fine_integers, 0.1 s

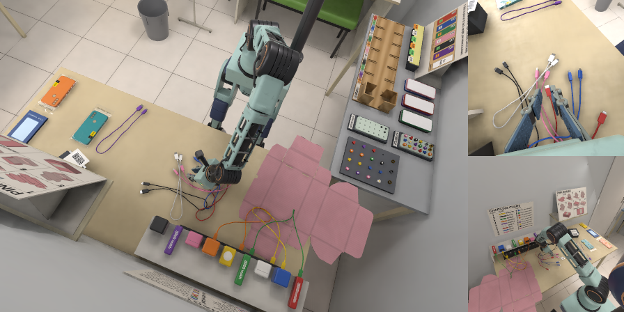R 523 -72 73, -10 -50 -86, -98 22 -1, 22. Base. Camera 819 102 1105, -38 -4 -92, -34 93 10
52279,-7213,7261,16816,-21049,4660,2206,0,0,0

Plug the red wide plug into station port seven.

52370,-7159,5427,16844,-21086,4688,2207,-9,-9,2
